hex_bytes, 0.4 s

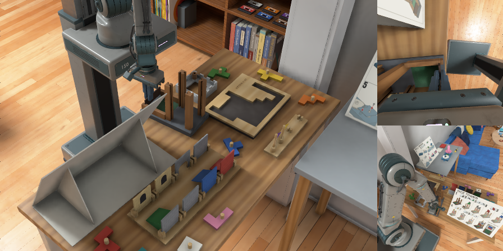R -130 1013 1161, 0 100 0, -84 0 54, 4. Base. Camera 1079, 1 71 71, 100 -1 0

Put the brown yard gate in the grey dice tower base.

8007FC85080280C801FFF800800800
